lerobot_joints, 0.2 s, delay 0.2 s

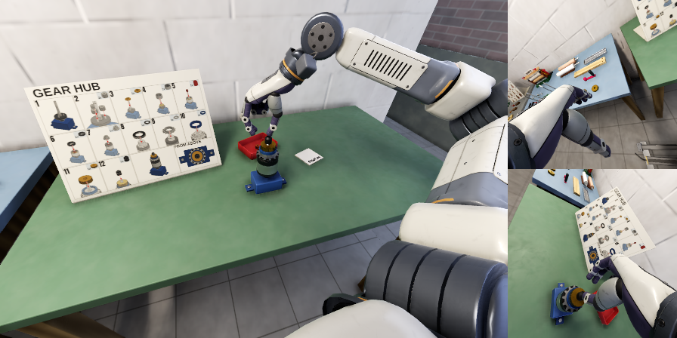R joints 140 78 -118 111 112 -70 -7, 470 -323 1035, -1 0 -100, 77 64 -1, 25, tips 16 28 125, 24 67 125, 7 67 125, -10 40 66, -21 39 59. L joints -53 83 99 110 93 -98 13, 376 499 1089, 0 0 -100, -100 0 0, 96, tips 15 12 123, 21 -106 124, 4 -106 125, -13 -107 122, -28 -104 102. Torso joints 571. Base. Head -36 41. Camera 119 -49 1291, 62 -44 -65, -58 -81 0
{"right_j1.pos": 140.1, "right_j2.pos": 77.6, "right_j3.pos": -117.7, "right_j4.pos": 111.1, "right_j5.pos": 111.6, "right_j6.pos": -70.0, "right_j7.pos": -6.7, "right_grip.pos": 26, "right_thumb_x.pos": 15.7, "right_thumb_y.pos": 27.6, "right_thumb_z.pos": 124.6, "right_index_x.pos": 24.0, "right_index_y.pos": 67.5, "right_index_z.pos": 124.8, "right_middle_x.pos": 6.7, "right_middle_y.pos": 67.1, "right_middle_z.pos": 125.1, "right_ring_x.pos": -10.1, "right_ring_y.pos": 40.0, "right_ring_z.pos": 66.0, "right_little_x.pos": -21.1, "right_little_y.pos": 38.9, "right_little_z.pos": 59.5, "left_j1.pos": -53.2, "left_j2.pos": 82.5, "left_j3.pos": 98.8, "left_j4.pos": 110.0, "left_j5.pos": 93.0, "left_j6.pos": -98.0, "left_j7.pos": 12.7, "left_grip.pos": 100, "left_thumb_x.pos": 15.0, "left_thumb_y.pos": 12.0, "left_thumb_z.pos": 123.1, "left_index_x.pos": 21.1, "left_index_y.pos": -105.7, "left_index_z.pos": 124.2, "left_middle_x.pos": 4.0, "left_middle_y.pos": -106.2, "left_middle_z.pos": 125.3, "left_ring_x.pos": -12.6, "left_ring_y.pos": -106.9, "left_ring_z.pos": 121.5, "left_little_x.pos": -28.2, "left_little_y.pos": -104.4, "left_little_z.pos": 102.2, "t1.pos": 571.3, "forward.pos": 0.0, "left.pos": 0.0, "turn_left.pos": 0.0, "pan.pos": -35.5, "tilt.pos": 40.7}

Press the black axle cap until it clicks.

{"right_j1.pos": 141.4, "right_j2.pos": 80.7, "right_j3.pos": -116.3, "right_j4.pos": 112.2, "right_j5.pos": 111.8, "right_j6.pos": -72.9, "right_j7.pos": -7.2, "right_grip.pos": 27, "right_thumb_x.pos": 14.8, "right_thumb_y.pos": 26.1, "right_thumb_z.pos": 124.7, "right_index_x.pos": 24.0, "right_index_y.pos": 67.3, "right_index_z.pos": 125.8, "right_middle_x.pos": 6.7, "right_middle_y.pos": 67.1, "right_middle_z.pos": 125.0, "right_ring_x.pos": -10.2, "right_ring_y.pos": 39.9, "right_ring_z.pos": 66.0, "right_little_x.pos": -21.6, "right_little_y.pos": 38.8, "right_little_z.pos": 59.7, "left_j1.pos": -53.2, "left_j2.pos": 82.5, "left_j3.pos": 98.7, "left_j4.pos": 109.9, "left_j5.pos": 93.0, "left_j6.pos": -97.9, "left_j7.pos": 12.7, "left_grip.pos": 100, "left_thumb_x.pos": 15.0, "left_thumb_y.pos": 12.0, "left_thumb_z.pos": 123.1, "left_index_x.pos": 21.1, "left_index_y.pos": -105.7, "left_index_z.pos": 124.2, "left_middle_x.pos": 4.0, "left_middle_y.pos": -106.2, "left_middle_z.pos": 125.3, "left_ring_x.pos": -12.6, "left_ring_y.pos": -106.9, "left_ring_z.pos": 121.5, "left_little_x.pos": -28.2, "left_little_y.pos": -104.4, "left_little_z.pos": 102.2, "t1.pos": 571.8, "forward.pos": 0.0, "left.pos": -0.1, "turn_left.pos": 0.0, "pan.pos": -35.5, "tilt.pos": 40.7}
